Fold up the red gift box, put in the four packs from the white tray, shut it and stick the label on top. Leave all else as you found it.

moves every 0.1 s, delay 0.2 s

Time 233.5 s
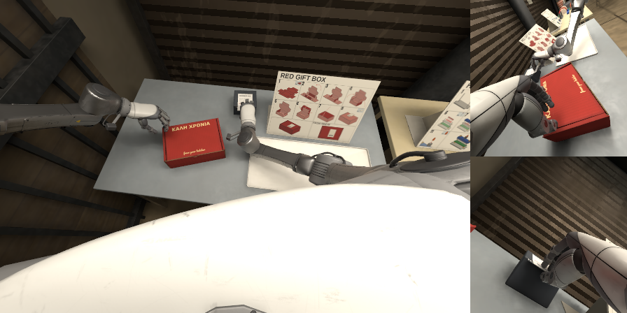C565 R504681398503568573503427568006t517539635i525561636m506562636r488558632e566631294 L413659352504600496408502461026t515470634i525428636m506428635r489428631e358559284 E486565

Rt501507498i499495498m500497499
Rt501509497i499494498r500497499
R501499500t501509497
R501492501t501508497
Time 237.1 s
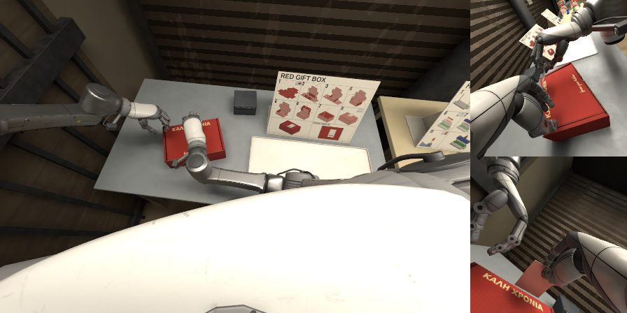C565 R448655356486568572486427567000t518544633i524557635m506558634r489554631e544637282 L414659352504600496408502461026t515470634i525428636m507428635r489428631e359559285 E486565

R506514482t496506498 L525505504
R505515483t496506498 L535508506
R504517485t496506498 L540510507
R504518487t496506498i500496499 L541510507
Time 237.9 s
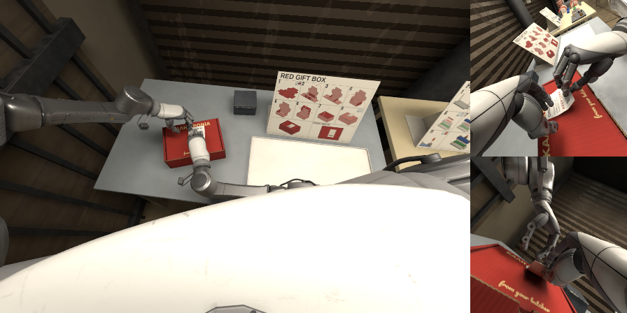C565 R450670345485568571486427567000t518544633i525557635m506558634r489554631e546640275 L440667358504600495408502462032t515473634i525425636m507425636r488425631e373566298 E486565

Rt496506498 L518514502501500500500
Rt497505499i499497499 L506516500
Rt499502500i500499500m500499500 L501517499
Rt500499500i500501500m500501500 L500516499
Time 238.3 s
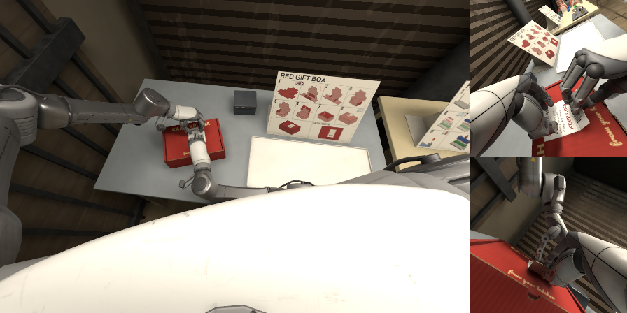C565 R450672344485568571486427567000t518544633i525557635m506558634r489554631e546640274 L448673359504600496408502462032t515473634i525425636m507425636r488425631e379572301 E486565

Rr500501500 L501510498
R501498500t500500499i500501500m500502500r500502500
R501497501t500500499i500502500m500502500r500502500
R501497501t500499499i500504500m500504500r500504500
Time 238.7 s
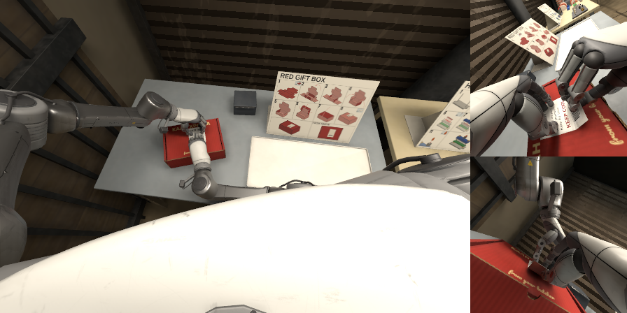C565 R450672345485568571486427567001t517541634i525558635m506559634r489555631e545640276 L448675361504600496408502462032t515473634i525425636m506426635r488425631e380574302 E486565

Rt499495499i500509500m500507500r500509500
R501497500t499492499i500509500m500508500r500510500
Rt499493500m500506501r500509501
Rt499495500
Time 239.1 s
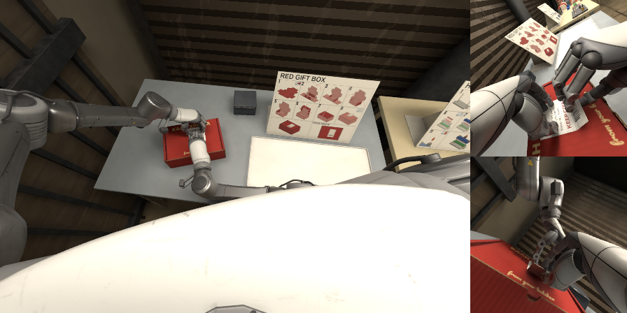C565 R450672345485568571486427567015t516534634i525566635m506566634r489564630e545640276 L448675360504600496408502462032t515474634i525425636m506426635r488425631e380574302 E486565

R502498499t499497500 Lm500499502
Lt500499501
Rr499501500
R503499495
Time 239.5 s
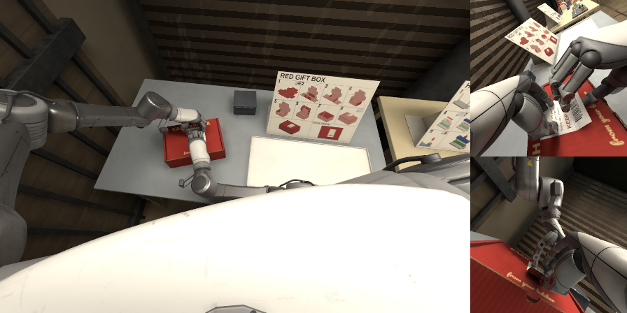C565 R450672345485568571486427567023t515529634i525568635m506569635r489568631e545640276 L448675361504600496408502462032t515474634i525425636m506426635r488425631e380574302 E486565

R503499492t500501500 L500508498t500501501i500498500m500496502r500498500
R504498489 Lt499503501i500497500m500494502r500497500
R504497487t500502500r500499500e504501497
R504496483t500502500i500501500r500501500 Lt499504500m500493501
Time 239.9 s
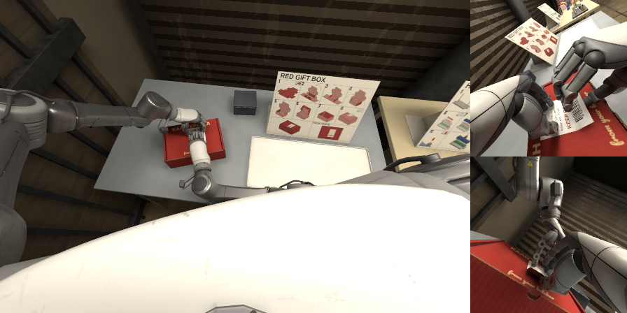C565 R451672344485568571486427567022t515530634i525568635m506569635r488569631e546640274 L448675360504600496408502462033t515473635i525424636m507426635r488423631e380573301 E486565

R504495479t500501500i500502500m500502500r500502500 Lt499505500m500493501
R505494473 L498507499t499506500
R508493468 L498505499
R519488473497500499500t499496499i500504500m500504500r500504500 L499497497t499507501m499496502
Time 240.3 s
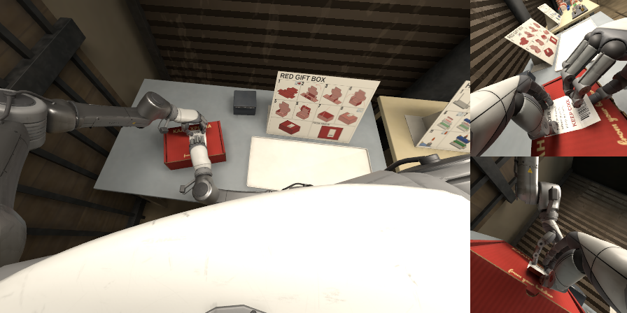C565 R452672337485568572486427567023t515531635i525570635m506570635r488571631e548641271 L448675360504600496408502462036t515473634i525422636m507421635r488422631e380573301 E486565

R531485484494500498500t499493499i500507500m500507500r500507500 L500490493m499497502
R542484499492500498500t498490500i500510500m500509500r500509500e540498493 L503489487t500502501m499500501
R550482507490500498500t498490500i500510500m500510500r500510500e546494497 L505494481t500498500m500504499
R553480510489500498500t498489500i500511500m500511500r500511500e546491498 L506499477t501497500
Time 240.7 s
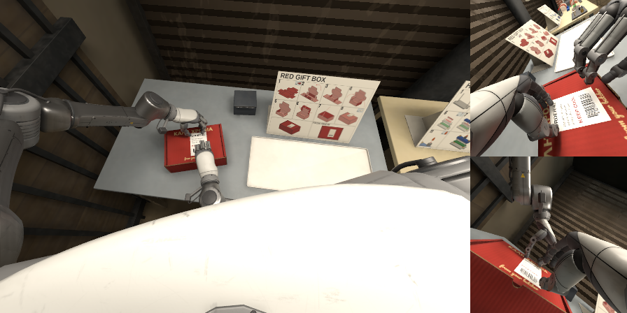C565 R464666330486574566485433572036t514524634i525577635m506577635r488578631e561641265 L448672357504600496408503462044t514480635i525422636m506418637r488422631e378570300 E486565

R551481509490501498500t498489500i500511500m500511500r500511500e543490499 L506501477
R541485507492501498500t498489500i500511500m500511500r500511500 L503507484
R530489505495501498500t498490500i500510500m500510500r500510500 L501513492t500500499i500499500m500499500r500498500
R515494503498500499500t498490499i500510500m500510500r500510500 L501513497t500502500i500497500m500498500r500497500
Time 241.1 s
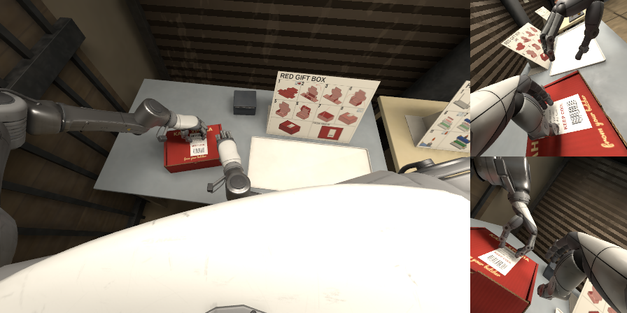C565 R484659333488583554483445582064t512511634i525591635m506591635r488592632e579637264 L450673349504600497408503462039t514477635i525422636m506422636r488422631e374570298 E486565

R505498501t499491499i500509500m500509500r500509500 L501509498t500502500
Rt499494500 Lt500502500m500497501
R500500500500501500500 L499507498m500496501r500499500
L499500498t499503500i500499500m501494501r500499500
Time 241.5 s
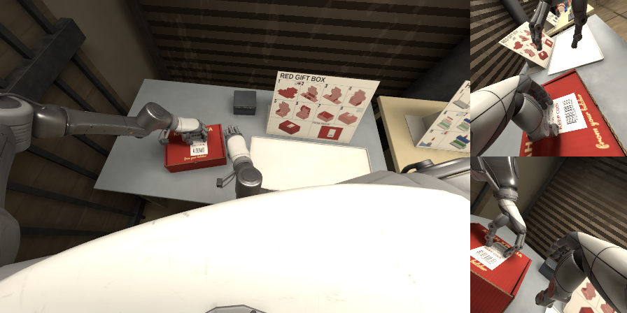C565 R488658335488585552482447583088t510499634i525603635m506603635r488604632e583636264 L450676349504600497408502462041t514478634i525420636m506422635r488419631e375572299 E486565

L499491498t499504501r500499500
L498478497t499505500i500497500m501492501r500497500
L495469495t500501500i500498500m500498500r500498500
L482469488t500503500i500495500m499498500r500496500
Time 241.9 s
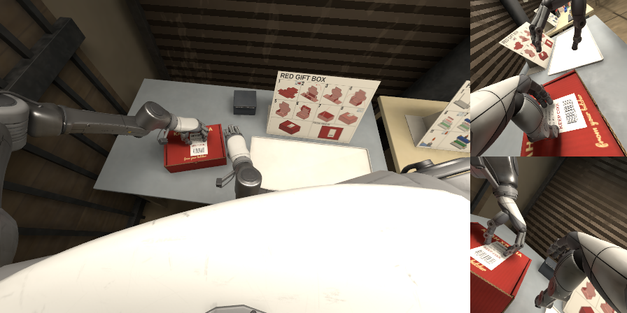C565 R488658334489585552483447583089t510498634i525604635m506604635r488604632e583636263 L450672347504600496408502462049t513482634i525418636m507416636r488417631e374568298 E486565

L467473481t499506500i500493500m499496500r500493500
L457476477t499509500i500491500m500492500r500490500
R499500499 L454478476t498510500i500490500m500490500r500489500
L454479475t498510500i500489500m500489500r500490500
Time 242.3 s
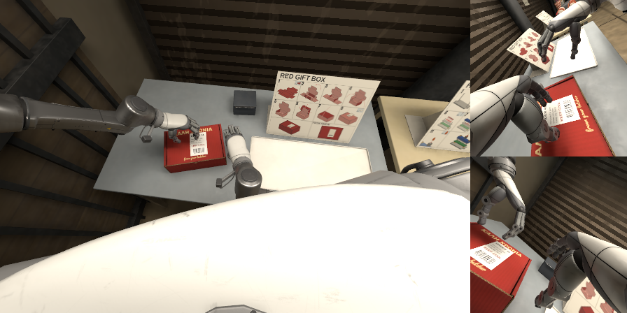C565 R488658334489585552483447583089t510498634i525604635m506604635r488604632e582636263 L437660341504600497408503462062t512488634i525410636m506410636r488409631e362556290 E486565

L454479475t499508500r500493500
L455478476
L458479477
L474487485
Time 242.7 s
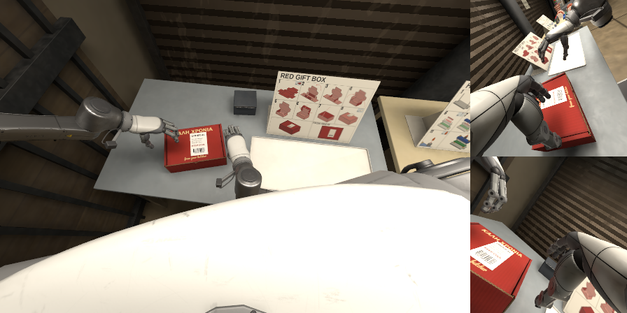C565 R488658334489585552483447583089t510498634i525604635m506604635r488604632e583636263 L418651331504600497408503462083t511499634i525400636m506400636r488399631e350548273 E486565

L491495494
hold
hold
hold
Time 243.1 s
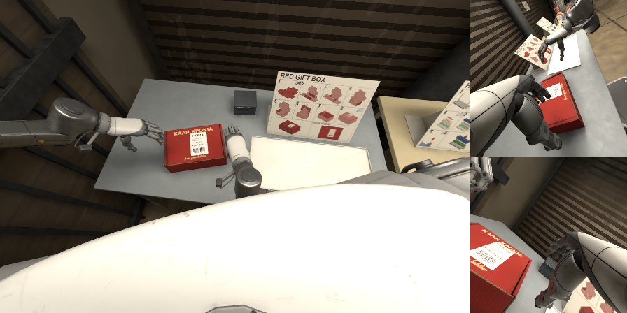C565 R488658334489585552483447583089t510498634i525604635m506604635r488604632e583636264 L411647328505600497408503462084t510499634i525399636m506399636r488399631e347545268 E486565

hold
R501499498
L501499498
R502500499
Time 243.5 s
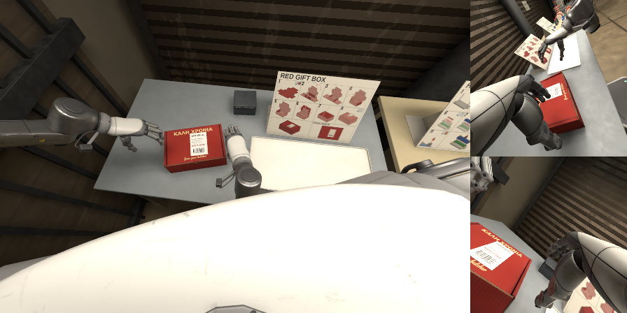C565 R488658334489585552483447583089t510498634i525604635m506604635r488604632e583636264 L411647327504600496408503462084t510499634i525399636m506399636r488399631e347545267 E486565

hold
hold
R501499499 L501499499
L506502500t500498500i500502500m500503500r500503500
L516507503500501500500t501495500i500506500m500507500r500507500
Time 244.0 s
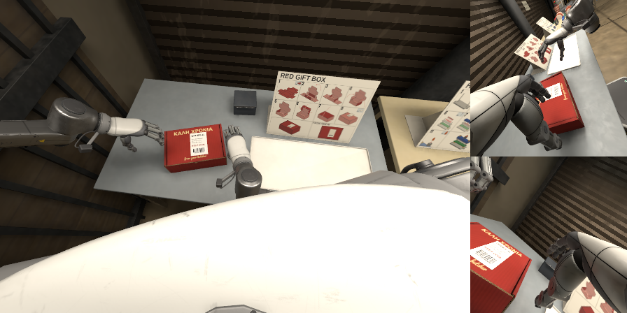C565 R488658334489585552483447583089t510498634i525604635m506604635r488604632e583636263 L411648327504600496408503462084t510499634i525399636m506399636r488399631e347545267 E486565

L523511505t501492500i500509500m500510500r500510500
L526511506t502490500i500510500m500510500r500510500
L526511505t502490500i500510500m500510500r500510500
L525511505501501500500t502490500i500510500m500510500r500510500
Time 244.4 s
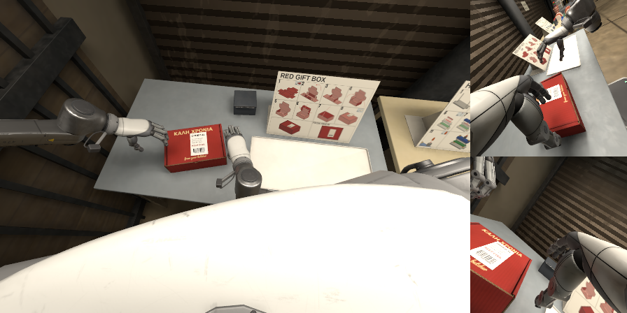C565 R488658334489585552483447583089t510498634i525604635m506604635r488604632e583636263 L418651329505600496407503463069t511493634i525407636m506408636r488408631e350548274 E486565

L525511505t502490500i500505500m500505500r500505500
L525511504500501500500t500497500i500505500m500504500r500504500
L525511505t500497500
L524511505i500503499
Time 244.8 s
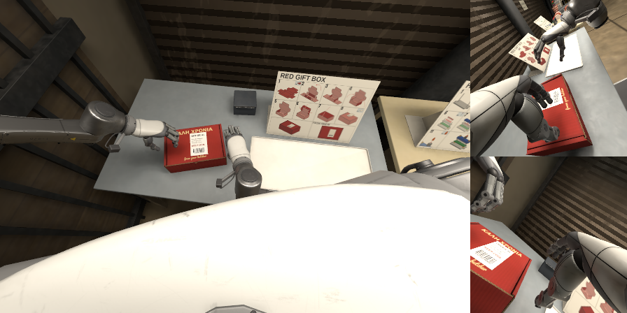C565 R488658334489585552483447583089t510498634i525604635m506604635r488604632e583636263 L428656331505600496407503464047t514480634i525417636m506418636r488418631e355553282 E486565

L525511505t501489498i499507499m500504499
L525512505501501500500t500499500i500501500m500501500
L524511505i500498500m500499500
L525511505500501500500
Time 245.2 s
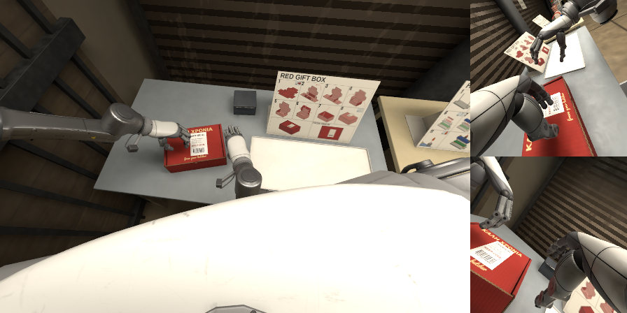C565 R488658334489585552483447583089t510498634i525604635m506604635r488604632e583636263 L438662334504600496407503464036t515474633i524424635m506422635r488420631e362558289 E486565

L524512505
L521513504
L517513502
L513514502501501500500
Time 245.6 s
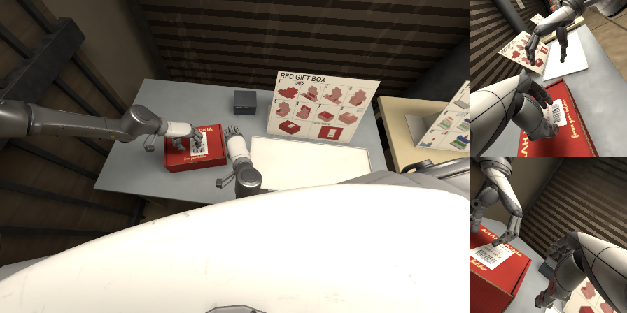C565 R488658334489585552483447583089t510498634i525604635m506604635r488604632e582636263 L448667336504600495406503466042t514478634i525420635m506420635r488420631e369563295 E486565

L508515501
L503516500
L501515499t500503500i500497500m500497500r500497500
L501511499
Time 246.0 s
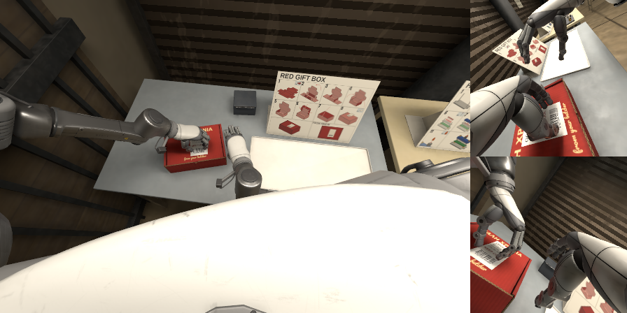C565 R488658334489585552483447583089t510498634i525604635m506604635r488604632e582636263 L452674338504600496406503467042t514478634i525420635m506420635r488420631e372569296 E486565

L500509499
Lt500502500
L499504499t499503500i500499500m500495501r500499500
L499496499t499503501m500494502
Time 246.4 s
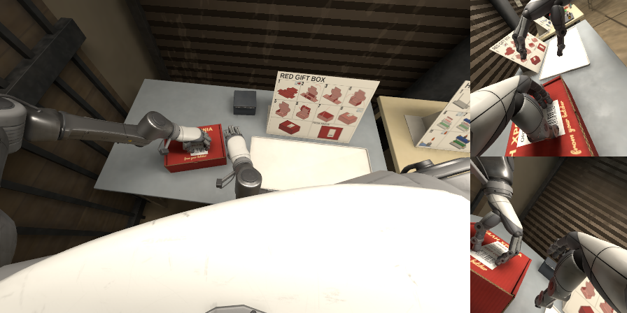C565 R488658335489585552483447583089t510498634i525604635m506604635r488604632e582636264 L452676339503600496406502466045t514480634i525418635m506420634r488417631e373570298 E486565

L498485498t499506501i500497501m501491502r500497500
L498472498t499503501
L490467494500500500500t500502500i500497500m500498500r500497500
L475470489t499504499i500495499m500497499r500495500e477478484
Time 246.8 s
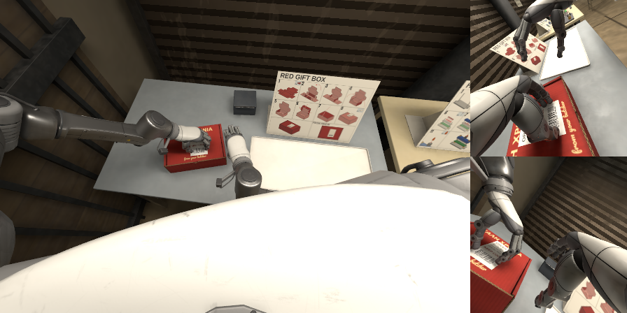C565 R488658334489585552483447583089t510498634i525604635m506604635r488604632e583636263 L452672337504600496406503466055t513484634i525415636m507413636r488415631e372565297 E486565

L461474485t499507499i500492499m500495499r500492500e468481472
L452477483t498510500i500490500m500491500r500490500
L450478482t498510500i500490500m500490500r500489500
L451478482t499507500i500493500
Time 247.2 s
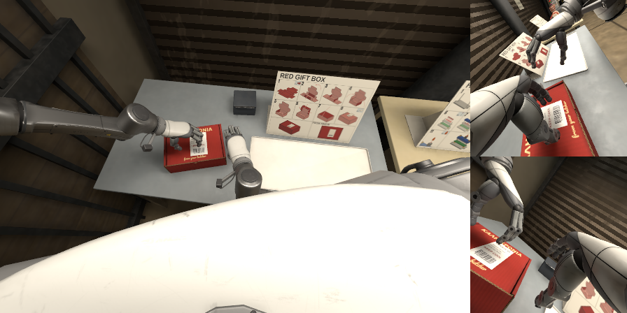C565 R488657334489585552483447583089t510498634i525604635m506604635r488604632e582636263 L440660333504600497406502466067t512490634i525408635m507407635r488407631e359554287 E486565

L452477483
L453477483
L464482486
L482492493
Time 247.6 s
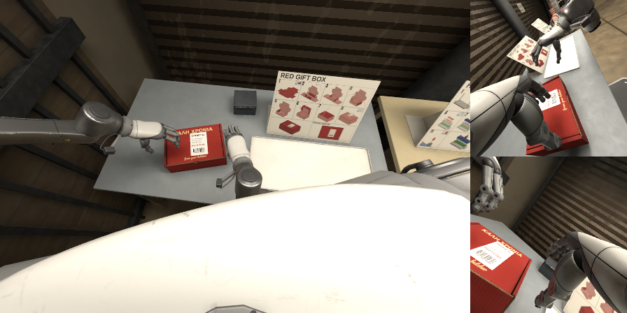C565 R488657334489585552483447583089t510498634i525604635m506604635r488604632e583636263 L419650326504600497406503466084t511499634i525399635m507399635r488398631e348546270 E486565

hold
L502500501
L502499500
hold
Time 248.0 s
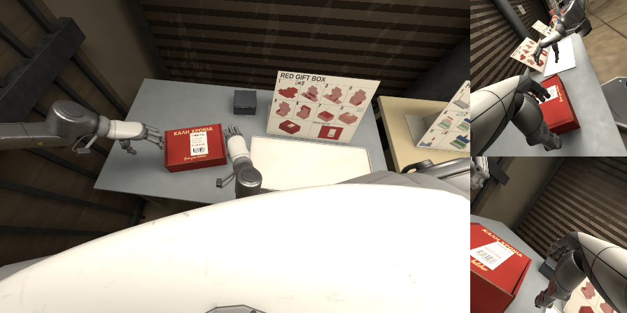C565 R488657334489585552483447583089t510498634i525604635m506604635r488604632e583636264 L412647324504600496406503466084t510499634i525399635m507399635r488398631e346545266 E486565

hold
hold
hold
hold
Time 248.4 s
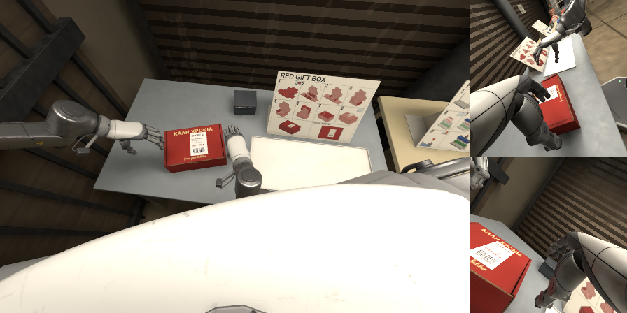C565 R488657334489585552483447583089t510498634i525604635m506604635r488604632e583636263 L412647324504600496406502466084t510499634i525399635m507399635r488398631e346544266 E486565

hold
hold
hold
hold
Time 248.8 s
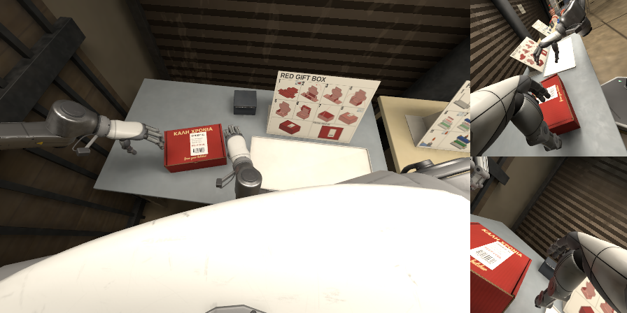C565 R488657334489585552483447583089t510498634i525604635m506604635r488604632e583636263 L412647324504600496406502466084t510499634i525399635m507399635r488398631e346545266 E486565

hold
hold
hold
hold
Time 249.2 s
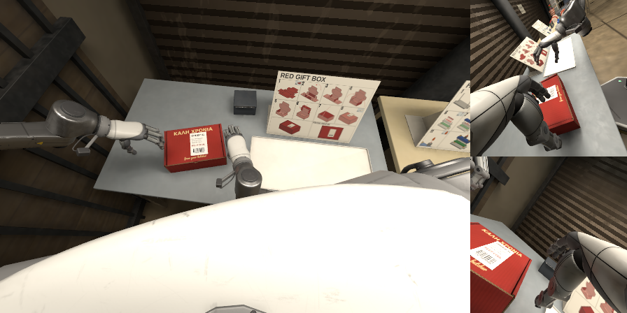C565 R488657334489585552483447583089t510498634i525604635m506604635r488604632e583636263 L412647324504600496406502466084t510499634i525399635m507399635r488398631e346544266 E486565

done
